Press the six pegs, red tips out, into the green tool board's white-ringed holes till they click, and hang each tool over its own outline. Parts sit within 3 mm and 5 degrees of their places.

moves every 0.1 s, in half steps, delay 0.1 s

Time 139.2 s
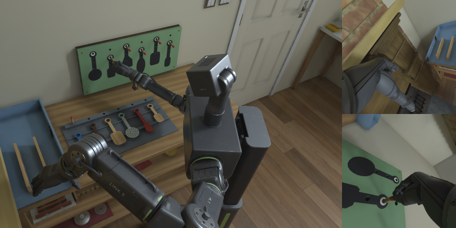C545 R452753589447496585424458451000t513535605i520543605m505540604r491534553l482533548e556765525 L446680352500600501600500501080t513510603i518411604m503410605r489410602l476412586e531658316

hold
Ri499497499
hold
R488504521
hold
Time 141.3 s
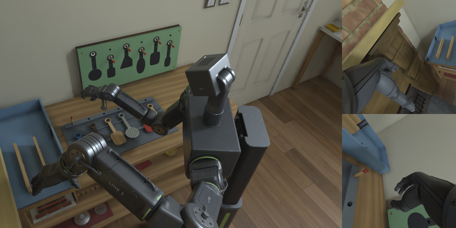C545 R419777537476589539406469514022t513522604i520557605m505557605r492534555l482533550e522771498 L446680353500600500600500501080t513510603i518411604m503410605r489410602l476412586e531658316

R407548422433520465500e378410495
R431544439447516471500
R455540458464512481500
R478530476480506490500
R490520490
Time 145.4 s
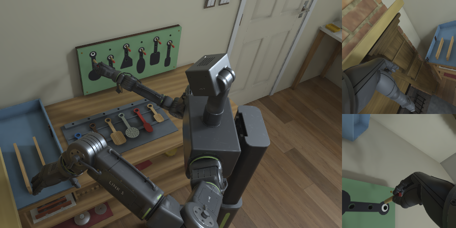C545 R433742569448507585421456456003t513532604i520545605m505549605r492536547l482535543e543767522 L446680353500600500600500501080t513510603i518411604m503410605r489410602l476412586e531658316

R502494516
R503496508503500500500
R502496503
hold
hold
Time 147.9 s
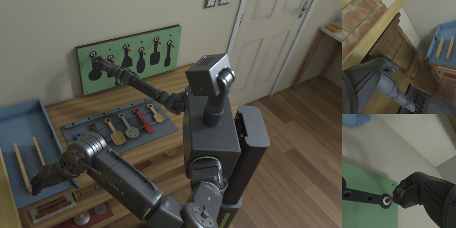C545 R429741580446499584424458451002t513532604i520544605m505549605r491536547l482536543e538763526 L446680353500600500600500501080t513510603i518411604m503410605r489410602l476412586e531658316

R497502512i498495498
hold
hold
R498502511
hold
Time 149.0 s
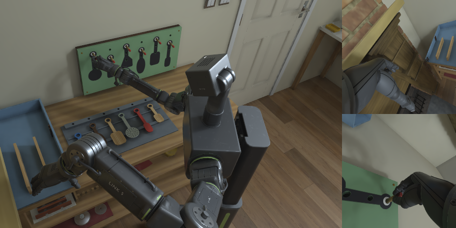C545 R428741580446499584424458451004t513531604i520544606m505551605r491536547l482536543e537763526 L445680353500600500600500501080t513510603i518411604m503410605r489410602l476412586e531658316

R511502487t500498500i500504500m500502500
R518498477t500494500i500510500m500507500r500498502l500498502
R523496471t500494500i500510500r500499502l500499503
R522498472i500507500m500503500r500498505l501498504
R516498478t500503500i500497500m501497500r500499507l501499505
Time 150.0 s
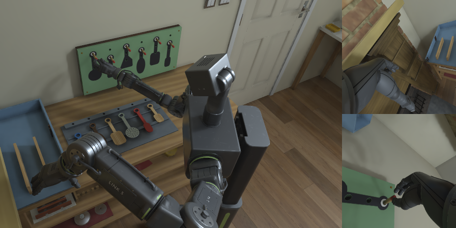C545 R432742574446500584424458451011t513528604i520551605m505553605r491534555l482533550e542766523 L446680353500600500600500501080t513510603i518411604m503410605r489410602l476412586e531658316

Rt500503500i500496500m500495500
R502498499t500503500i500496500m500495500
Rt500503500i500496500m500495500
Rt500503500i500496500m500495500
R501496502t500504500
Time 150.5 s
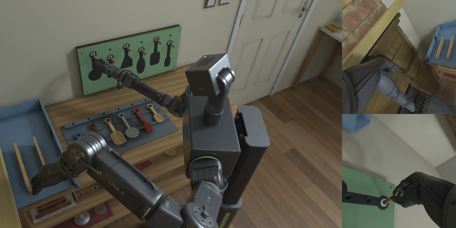C545 R432742575446500584424458451000t513533604i520545605m505546605r491534555l482533550e542765524 L446680353500600500600500501080t513510603i518411604m503410605r489410602l476412586e531658316

R499494506t500501500i500499500m500499500
R498494511t500507497i499496498m499496498r500500499l501500499
R496496515t501514494i498492497m499493496r500500497l501500498
R494498519
R490500524t501507498i499496499m500498500l501500498
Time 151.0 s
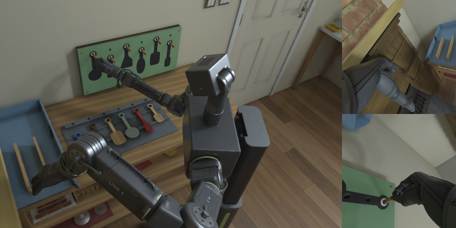C545 R431741576446499584424458451000t513536604i520542605m505541604r491534554l482533549e541765524 L446680353500600500600500501080t513510603i518411604m503410605r489410602l476412586e531658316

R487502529t501506498i499497499r500500498l500500498
R487504529r500500498
Rr500501498l500501499
hold
Rr500501500
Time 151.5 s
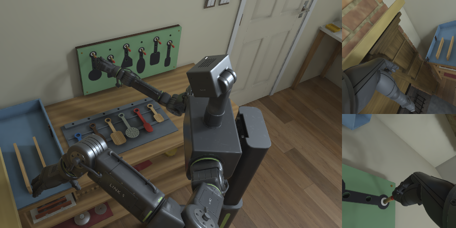C545 R430741577446499584424458451000t513537603i520542606m505540604r491534551l482533546e539764525 L446680352500600501600500501080t513510603i518411604m503410605r489410602l476412586e531658316

hold
hold
R505504496
R519506469499500498500
R534516421491500491500
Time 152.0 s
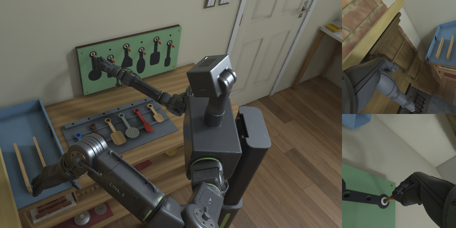C545 R431741577446499584424458451000t513537603i521542606m505540604r492535551l482534546e539764525 L446680352500600500600500501080t513510603i518411604m503410605r489410602l476412586e531658316

R543524375483500483500t500506498m500498499
R533540351471500469500t500500499i499501500m500503500r500500501l500500501
R511558344458498456500t500490501i500510501m501513501r500500502l501499502
R487578352449494446500t499483501i500516500m500518501r500500503l500499503e479486515
R469590362441492439500t499484501i500518500m500516500r500500502
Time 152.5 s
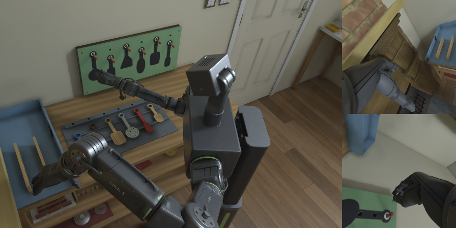C545 R435749552448524582417464458002t513532604i520547606m505548605r492535553l482533548e549767523 L446680352500600500600500501080t513510603i518411604m503410605r489410602l476412586e531658316

R464594368438490438500i500510499m500509500r500500502
R462592369437486437500l500500501
R464590368437484440500
R462590369435482441500r500499501
R461592370433480445500
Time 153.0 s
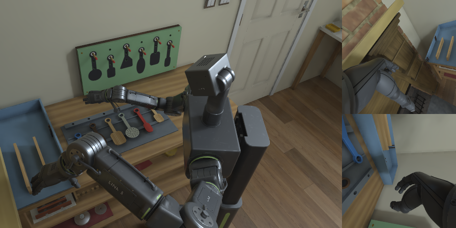C545 R428771524465574557409486462028t512519604i520560605m505560605r492534555l482533550e535765523 L446680353500600500600500501080t513510603i518411604m503410605r489410602l476412586e531658316

R459592374431478446500
R458592377432478450500
R461588385436478455500
R471576408448484466500
R482560437464488477500
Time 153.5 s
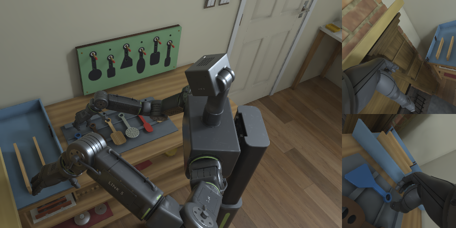C545 R420791498493599513412500452029t512519604i520560605m505560605r492534556l482533550e517763512 L445680353500600500600500501080t513510603i518411604m503410605r489410602l476412586e531658316

R491542467479494488500
R497526485
hold
hold
hold
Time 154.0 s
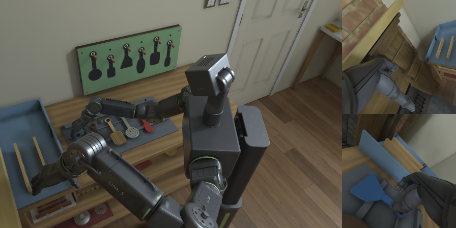C545 R419798491500600500414500449029t512519604i520560605m505560605r492534556l482533550e511762507 L446680353500600500600500501080t513510603i518411604m503410605r489410602l476412586e532658316

hold
R502514499
R502530499
R502544499
R502548499500502500500
R502546499
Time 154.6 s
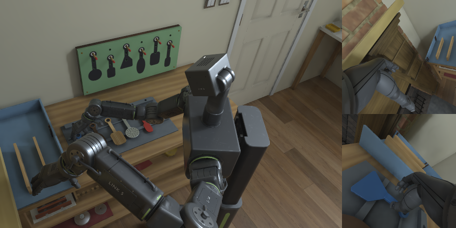C545 R419803491500600500414500449029t512519604i520560605m505560605r492534556l482533550e511762506 L446680353500600500600500501080t513510603i518411604m503410605r489410602l476412586e531658316

R502540499t500503500i500498500m500497500
R503528500t500505500i500496500m500495500
Ri500496500m500495500
R503506500t500505500i500496500m500495500
Rt500504500i500496500m500495500
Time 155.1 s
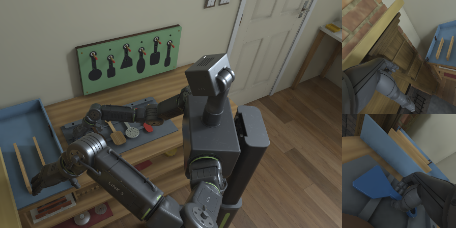C545 R419810490500600500414500449020t512523604i520556605m505555605r492534556l482533550e511763504 L446680353500600500600500501080t513510603i518411604m503410605r489410602l476412586e531658316

Rt500504500i500496500m500495500
Rt500499500i500496500m500499500
Ri500495500
Rt501506499i499499500m500497499r500500499
R501484502t501512497i499498499m500495498r500500498l501500499
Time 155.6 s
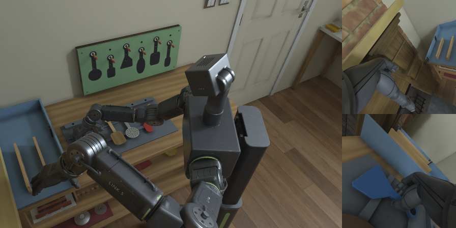C545 R419810490500600500414500449016t512523605i520551606m505552606r492534556l482533550e512763504 L446680353500600500600500501080t513510603i518411604m503410605r489410602l476412586e531658316

R502456503t502516495i499497498m500493497r500500497l501500498
R509420513505500504500t501514496i499495498e507498517
R522384534511500509500i499494498m499493497r500500497l500500498e520494538
R541376564523500515500t500512497l500500498e541486574
R559390596535500521500r500500498e566482598
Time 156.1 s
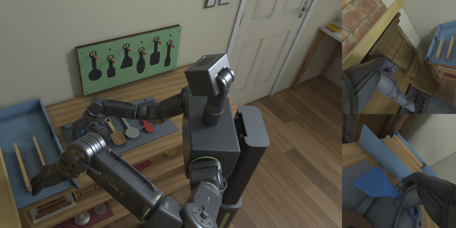C545 R420797494497600504414500449013t513526604i520553605m505552605r492533552l482533547e513763507 L445680353500600500600500501080t513510603i518411604m503410605r489410602l476412586e531658316

R577414620546500526500r500500498l501500498
R584434634550500528500
R587446642552500531500r500500498l500501498
R589450643555498532500
R589452643555498532500e630464571
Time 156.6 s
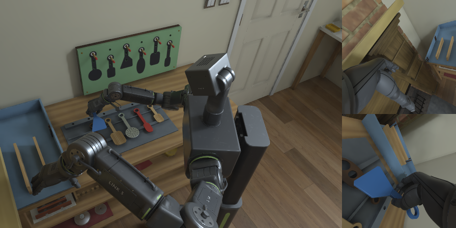C545 R435781520478591535413499450014t513526605i520552605m505552605r492533549l482534545e532760527 L446680353500600500600500501080t513510603i518411604m503410605r489410602l476412586e531658316

R587452644557498531500r500501499l500501499e631464556
R587454644557500531500
R586454647558500532500
R588454649558500532500
R588454649558500532500t500512496r500501499l500500499
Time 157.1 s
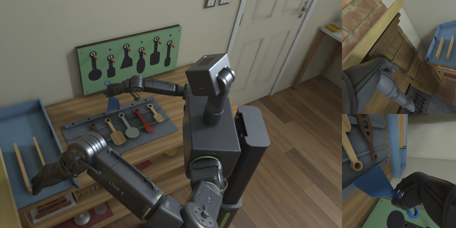C545 R451771551460564565414499448013t513526605i520552605m505552605r492534548l482535544e559753538 L446680353500600500600500501080t513510603i518411604m503410605r489410602l476412586e531658316

R589454650558502532500
R589456650558502532500
R588456649558502532500
R585458646557502531500r499501499
R571464629549502527500
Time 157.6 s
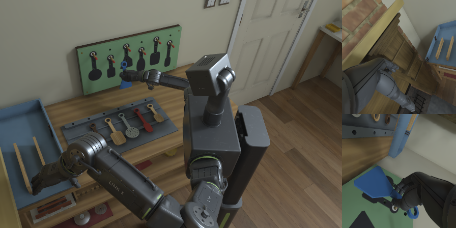C545 R468761582449524583415499448013t512526604i520552605m505552605r492535547l482535543e580747537 L446680353500600500600500501080t513510603i518411604m503410605r489410602l476412586e531658316

R547476602537502520500
R525486568522502514500
R509492540
R504494519
R503496508
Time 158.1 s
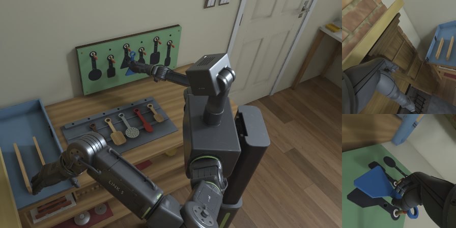C545 R475756599448501586414500448013t512526604i520552605m505552605r491536547l482535543e582744538 L445680353500600500600500501080t513510603i518411604m503410605r489410602l476412586e531658316

hold
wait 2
R502498499
Rt499512496
hold
hold
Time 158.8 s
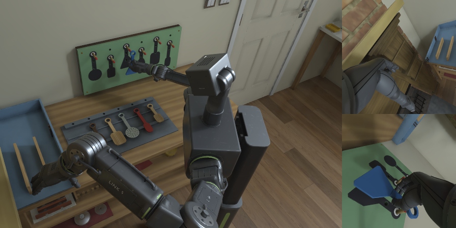C545 R475756600449500586414500449013t512526604i520552605m505552605r491536547l482535543e582744538 L445680353500600500600500501080t513510603i518411604m503410605r489410602l476412586e531658316

hold
hold
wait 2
R492492506499498498500
R480488517496498495500
R472490530
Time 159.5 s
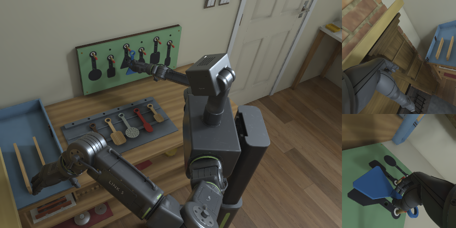C545 R474755600448501586414500448013t511526604i519552605m505552605r491536547l482535543e582744539 L446680353500600500600500501080t513510603i518411604m503410605r489410602l476412586e531658316

R470494541
R474496543
R478498538
R486500525
R494504512
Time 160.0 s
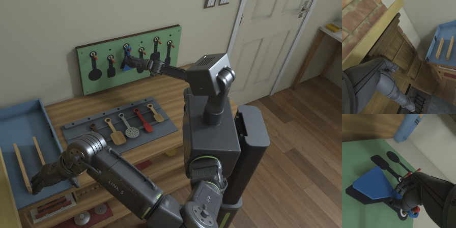C545 R468755608448503585415501448013t511526604i519552605m505552605r491536547l482535543e574738545 L445680353500600500600500501080t513510603i518411604m503410605r489410602l476412586e531658316

R500506503
R502504499
R502502499
hold
hold
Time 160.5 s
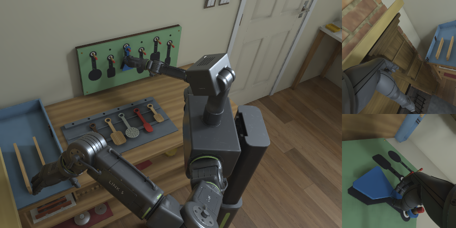C545 R468756610448503585415501448013t511526604i519552605m505552605r491536547l482535543e572738545 L446680353500600500600500501080t513510603i518411604m503410605r489410602l476412586e531658316

hold
R502496499
R502492499
R501492502t501512497
R501496502
R503500500
R502502499
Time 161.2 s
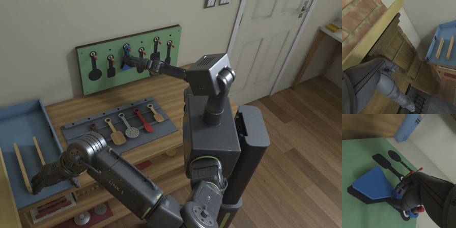C545 R468756610448503585415501448014t511526604i519552605m505552605r491536547l482535543e572737546 L446680353500600500600500501080t513510603i518411604m503410605r489410602l476412586e531658316

hold
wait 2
Rt501510497i500496499m500495498
Rt500503499i500499499m500498499
Rt500499500i500501500m500501500
Rt500499500i500502500m500501500
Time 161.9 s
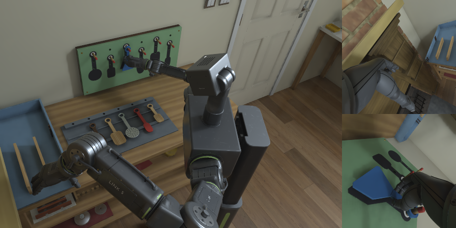C545 R468756610448503585415501448015t511525605i520552605m505552605r491536547l482535543e572738546 L446680353500600500600500501080t513510603i518411604m503410605r489410602l476412586e531658316

Rt500498500i500502500m500502500
Rt500498500i500503500m500503500
Rt500495500i500506500m500506500r500499501l500500501
Rt501495500m500506500
Rr500500504l500499503
